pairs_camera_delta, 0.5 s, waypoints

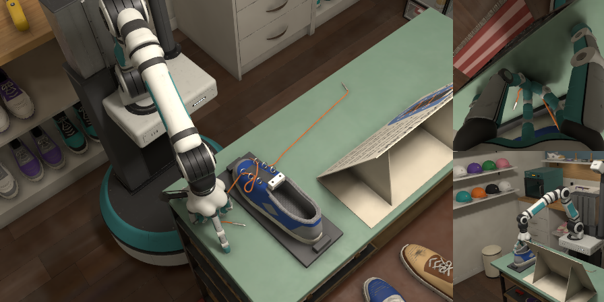R -38 164 1250, 11 55 83, 77 -58 29, 0, tips 0 -5 135, 97 -30 141, 7 5 136, -5 5 137, -99 -31 140. Base. Camera 1114, -8 -58 -81

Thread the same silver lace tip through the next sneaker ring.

position x=-37 y=+4 z=+4 rotation rx=-1.8 ry=-3.7 rz=-3.0 thumb thumb_x=+0 thumb_y=+7 thumb_z=-6 index index_x=-3 index_y=+0 index_z=+2 middle middle_x=-7 middle_y=-5 middle_z=-5 ring ring_x=+5 ring_y=-5 ring_z=-5 little little_x=+5 little_y=+0 little_z=+4 | base forward=+0 left=+0 turn_left=+0.0
